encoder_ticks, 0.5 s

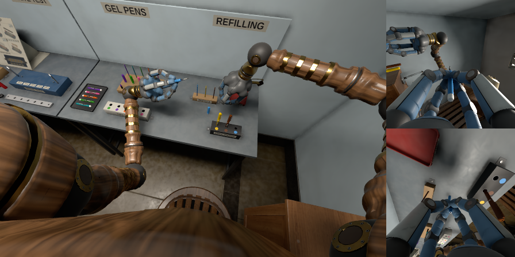R joints 38 81 -97 106 85 -71 -87, 645 -37 135, 1 26 -97, -90 41 10, 5, tips 0 -12 179, 12 0 179, 0 13 179, -13 0 178. L joints 33 10 -11 95 127 -102 155, 560 203 292, -2 -87 50, 66 36 66, 7, tips 0 12 178, 13 0 179, 0 -14 179, -13 0 179. Torso joints 365. Camera 101 14 771, 47 10 -88, 22 -98 0
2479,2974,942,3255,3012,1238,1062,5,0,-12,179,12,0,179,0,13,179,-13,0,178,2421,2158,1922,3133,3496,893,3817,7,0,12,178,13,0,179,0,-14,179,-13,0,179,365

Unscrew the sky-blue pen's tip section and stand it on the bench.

2390,2962,850,3136,2934,1185,1290,0,0,-5,175,1,0,172,0,2,173,-3,0,173,2422,2158,1923,3135,3496,893,3817,0,0,6,175,1,-1,172,0,-3,172,0,0,171,365
